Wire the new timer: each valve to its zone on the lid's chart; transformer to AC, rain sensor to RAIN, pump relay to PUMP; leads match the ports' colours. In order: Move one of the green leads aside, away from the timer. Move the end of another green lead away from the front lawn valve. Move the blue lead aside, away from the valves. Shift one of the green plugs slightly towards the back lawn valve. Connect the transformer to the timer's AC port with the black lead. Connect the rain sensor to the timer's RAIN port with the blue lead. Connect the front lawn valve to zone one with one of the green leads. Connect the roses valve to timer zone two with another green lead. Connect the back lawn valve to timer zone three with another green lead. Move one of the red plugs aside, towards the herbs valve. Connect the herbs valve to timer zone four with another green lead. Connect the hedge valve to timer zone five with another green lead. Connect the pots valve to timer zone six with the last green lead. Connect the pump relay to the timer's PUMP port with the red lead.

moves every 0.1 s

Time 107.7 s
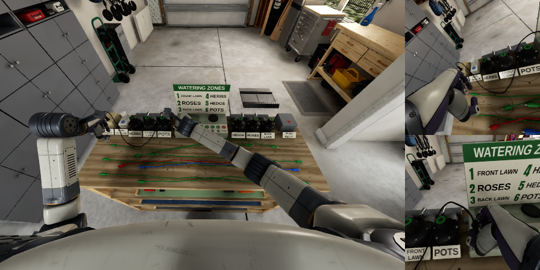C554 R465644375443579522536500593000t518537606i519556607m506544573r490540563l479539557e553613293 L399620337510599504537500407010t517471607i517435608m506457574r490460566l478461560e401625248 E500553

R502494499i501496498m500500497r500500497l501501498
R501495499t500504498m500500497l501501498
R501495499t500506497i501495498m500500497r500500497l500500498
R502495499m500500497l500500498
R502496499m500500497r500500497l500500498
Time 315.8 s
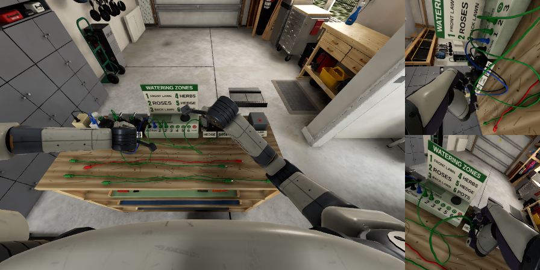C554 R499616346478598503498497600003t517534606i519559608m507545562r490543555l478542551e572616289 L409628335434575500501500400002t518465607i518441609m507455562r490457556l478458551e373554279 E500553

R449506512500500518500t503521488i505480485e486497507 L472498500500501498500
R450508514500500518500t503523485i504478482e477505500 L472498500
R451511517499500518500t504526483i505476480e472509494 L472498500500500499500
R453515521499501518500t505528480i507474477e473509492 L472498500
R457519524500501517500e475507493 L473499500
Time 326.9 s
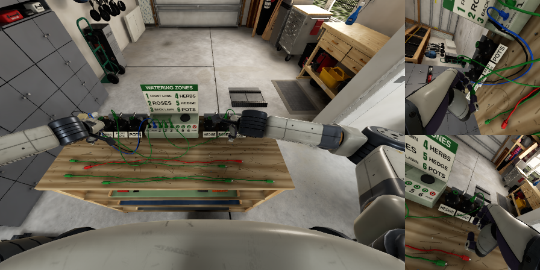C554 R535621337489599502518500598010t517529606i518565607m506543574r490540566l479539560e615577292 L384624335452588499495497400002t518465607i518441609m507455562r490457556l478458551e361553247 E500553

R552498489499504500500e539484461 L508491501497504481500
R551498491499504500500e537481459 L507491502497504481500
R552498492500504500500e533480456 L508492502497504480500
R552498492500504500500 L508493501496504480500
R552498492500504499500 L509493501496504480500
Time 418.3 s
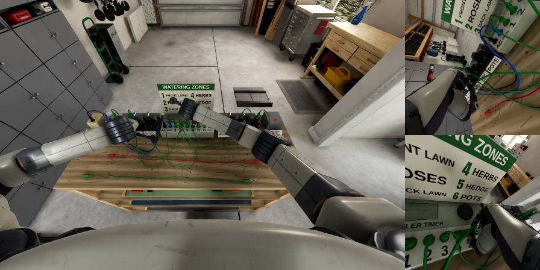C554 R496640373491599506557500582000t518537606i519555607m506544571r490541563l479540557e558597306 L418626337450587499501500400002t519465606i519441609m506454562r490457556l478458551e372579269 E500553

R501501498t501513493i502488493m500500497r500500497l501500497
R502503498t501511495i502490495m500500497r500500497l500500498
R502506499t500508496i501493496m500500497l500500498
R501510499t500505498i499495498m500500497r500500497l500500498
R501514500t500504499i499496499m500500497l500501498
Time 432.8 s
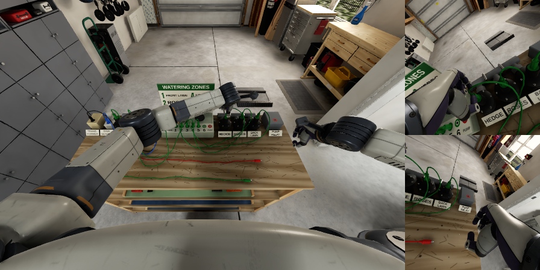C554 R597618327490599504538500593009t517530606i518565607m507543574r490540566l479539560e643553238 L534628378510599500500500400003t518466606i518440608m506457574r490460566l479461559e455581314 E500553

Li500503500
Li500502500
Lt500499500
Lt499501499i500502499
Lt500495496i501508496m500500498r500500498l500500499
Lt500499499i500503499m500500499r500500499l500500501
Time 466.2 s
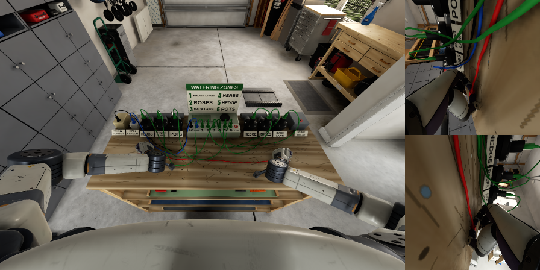C553 R610661325579561500501499600001t517536606i518561608m507544567r491540560l479540554e629597250 L418661334421562499502501400001t517464606i518439608m506457567r490460560l479460554e388590285 E500553

R497489489 L496487481499502497500
R495485483t503525481i506473479m500500497r499501498l500501498e507489496 L493485471500504496500t502477483i506526480m500500497r500499497l500499498
R491486476500499500500t502522484i506476483m500500497r499501498l500501498e508489494 L492488461500505494500t501481487i505523484m500500497l500499498
R489489473t501518488i505480487r500501497 L491491457500505493500t500485490i504520487r500499497l500499498e474484472
R490492474500499500500t500514491i504483490m500501497r500501498l500501498 L492493460499505493500t500487491i503517489m500499498e477484472
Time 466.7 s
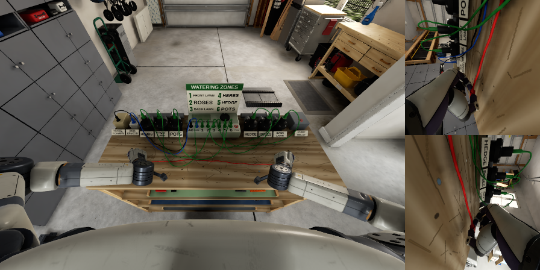C553 R607655317579562501500500600001t519536606i518560608m507544563r490541557l478541551e632593247 L416655320426567502497500400001t519465606i518440608m506456563r490459556l478459551e377584274 E500553

R492493477i504484490m500501499 L492493465499504495500t500488492i503515490r499499499l500499499e480485473
R494493482t499513492i503486491m500501500r499502500l500501500 L494493472500503497500i502515491m500498499r499498500e485489478
R495493486 L496493479m500499500e490493485
R497495492 L498495488500500499500e495496493
hold
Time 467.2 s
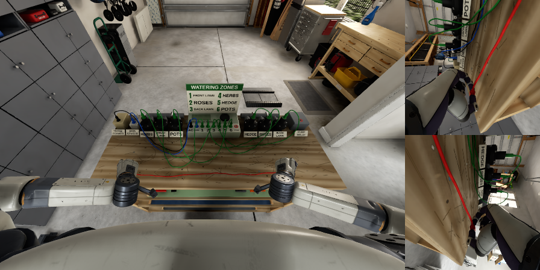C553 R603652307579562501499499600002t517535606i520560608m507545562r490543555l478542550e633591244 L413652305431572507491500400002t517465605i521442609m506455562r490457555l478458550e370579265 E500553

hold
R500501501
Lt503488494m500500501l500500501
hold
hold
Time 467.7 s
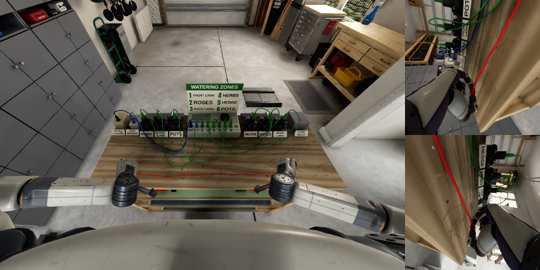C554 R603651307579562501499500600001t516536606i520560608m507545562r489543555l478542550e633591244 L413651305431572506491500400002t517465605i522442609m506455563r490456555l478458551e370578265 E500553

R500498501t503512493
R498490503 L501495502
R497480505 L502490504
R497470509502501504500 L502484507
R497465513503503509500 L502481509
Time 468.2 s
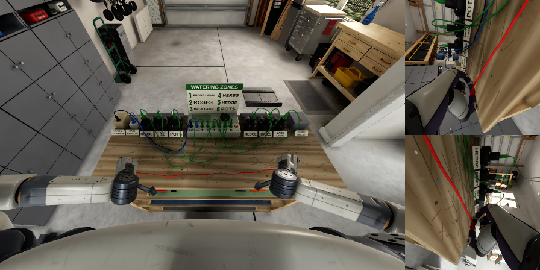C554 R602646308578562501499499600002t517535606i520559608m507545562r489543555l478542550e634589245 L413649306431573506491500400002t517465605i522442609m506455563r490456555l477458551e370577265 E500553

R496465516505505513500 L501477512500500499500
R496467517506506516500 L501475514500499498500
R496469518507506517500 L501472516500499497500t504488495i500515490
R496471520507506517500 L501472518500499496500
R495474522507506517500 L500473520500498496500
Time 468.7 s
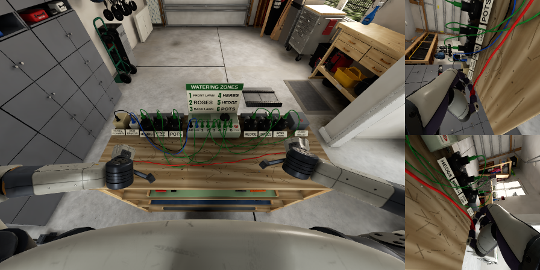C554 R599629317560580502510491599002t517535606i520559608m507545562r489543555l478542550e637580246 L414636313434575505492500400003t518466606i520442608m506455563r490456555l477458551e368571264 E500553

R493475524506506517500 L502474522500498496500t502486493i503514491
R489478525506507517500e499498510 L506476524500498496500e502489512
R485481525507506517500e496504512 L512479524500499496500
R482483525507506517500 L517483524500499496500
R480486525507506517500 L521487522499499496500
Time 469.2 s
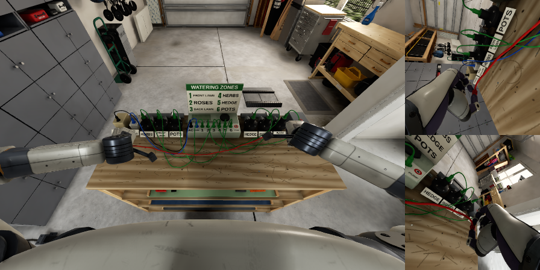C554 R592618330531595507526484595002t517535606i520559608m507545562r489543555l478542550e636581251 L419624325440580503495500400002t520466607i518443608m506455563r490456555l477458551e370567271 E500553

R478488525507506517500 L525491520500498496500
R476491525507506517500 L529495518500498496500t500486492i503512492
R475493524507507517500 L531500514500499496500
R474495524507507517500 L531502511500499496500
R473498523506506517500 L529504507500499496500e520507523
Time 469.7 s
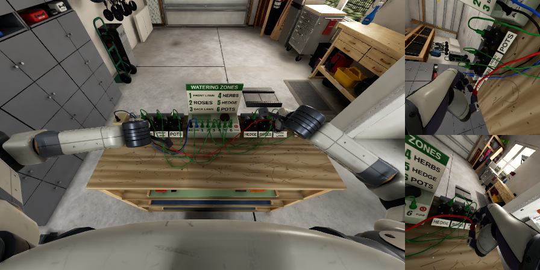C554 R578613343503598517542483589002t517535606i520559608m507545562r489543555l478542550e628592261 L433622334446584501498500400002t520466607i518443608m506455563r490456555l477458551e380571285 E500553

R473499523507506517500 L527504505500499496500e519506520
R473501523507506517500 L524505503500499497500e518507517
R473504522507506517500 L521506501500499497500e516508513
R473507522507506517500t503512494i501485491 L517505500500499498500
R473510522507507517500 L513503500
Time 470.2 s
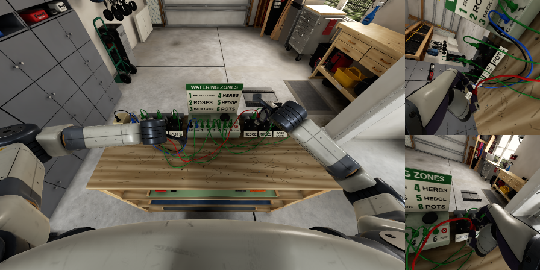C554 R563614356476593529556488582002t517535606i520559608m507545562r489543555l478542550e618603267 L445624335450587500500500400002t519466607i518443608m506455563r490456555l477458551e388575293 E500553

R475513521507507517500 L508502500
R476517521507506517500
R479524522506505515500t502515492i501485490e479520498
R482530522505504513500t503518490i502482488e480518497
R487534519503503508500t503521487i503480485e483515497 Lt500486491
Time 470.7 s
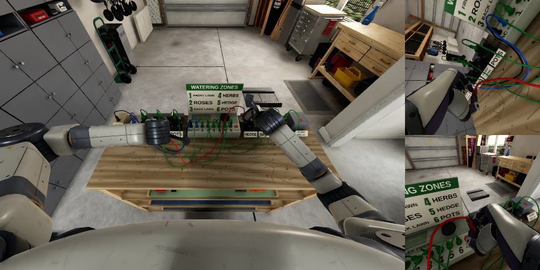C554 R552623367457581541565496576002t518535606i519559608m507545562r489543555l478542550e606614267 L448625335450587500500500400002t519466607i518443608m506455563r490456555l477458551e390576294 E500553

R492534515t503524484i505478483
R497530510t503526481i506476481
R499523507t503528478i507474478
R500513503t503525482i506477482
Rt502522485i505480485m500501498r500501498l500500499
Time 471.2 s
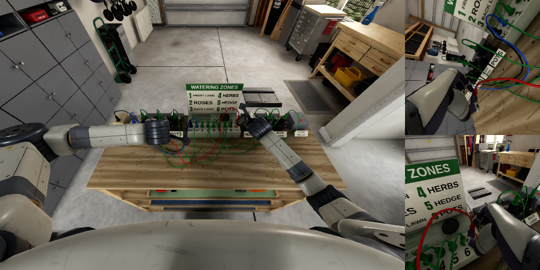C554 R549637373454578543567498574002t520535607i518559608m507545562r489543555l478542550e601618266 L448625335450587500500500400002t519466607i518443608m506455563r490456555l477458551e390576294 E500553

Rt501518489i504483489
Rt499514492i503487492r500501499
Rm500500501
hold
Rr500500501l501500501
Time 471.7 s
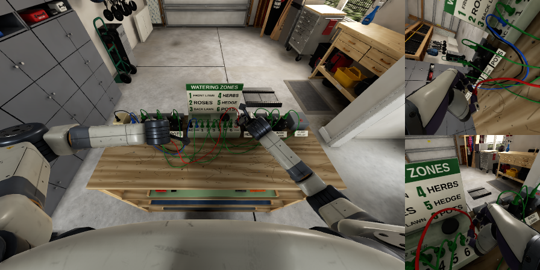C554 R549637373454578543567498574003t520534607i518559608m507546561r490544554l478542549e601618266 L448625335450587500500500400002t519466607i518443608m506455563r490456555l477458551e390576294 E500553

R501500500
Lt499486491
hold
hold
hold
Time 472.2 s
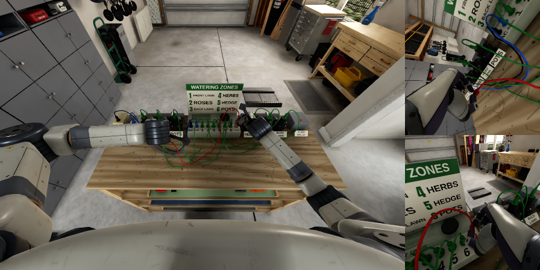C554 R549637373454578543567498574003t520534607i518559608m507546562r490544555l478543550e601618266 L447625335450587500500500400000t517460603i520449604m506455563r490456555l477458551e390576294 E500553

Rt499514492m500499501 Lt502490496i502509496
Lt502488494i502511495
Lt500502503i499499503m500502508r500503508l501503506
Lt500498502i500500502m500502512r500503511l501503509
Lt500497502m500501510
